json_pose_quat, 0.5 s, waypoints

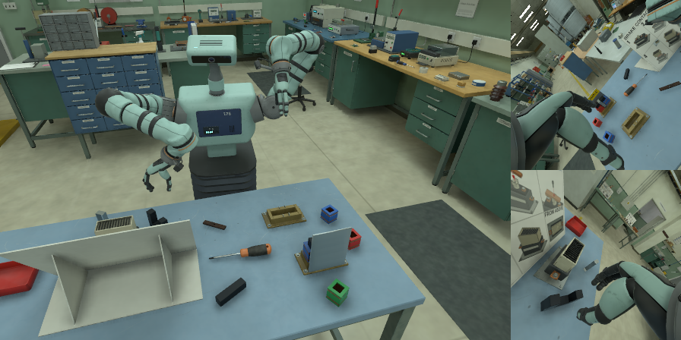R 487 -213 186, 0 0 -100, -17 -99 0, 44, tips 13 11 105, 18 67 105, 3 68 105. L 348 210 381, 0 0 -100, -100 0 0, 81, tips 13 10 103, 18 -89 104, 3 -90 105. Base. Camera 1324 -6 778, -83 11 -55, 14 99 -1
{"right": {"position": [0.487, -0.213, 0.186], "rotation": [0.002, 0.996, -0.086, -0.001], "gripper": 0.044, "thumb": [0.013, 0.011, 0.105], "index": [0.018, 0.067, 0.105], "middle": [0.003, 0.068, 0.105]}, "left": {"position": [0.348, 0.210, 0.381], "rotation": [0.002, -0.707, 0.707, 0.000], "gripper": 0.081, "thumb": [0.013, 0.010, 0.103], "index": [0.018, -0.089, 0.104], "middle": [0.003, -0.090, 0.105]}, "base": [0.000, 0.000, 0.000]}

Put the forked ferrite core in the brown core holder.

{"right": {"position": [0.507, -0.223, 0.113], "rotation": [0.002, 0.927, -0.376, 0.000], "middle": [0.003, 0.068, 0.106]}, "left": {"position": [0.347, 0.210, 0.381]}}
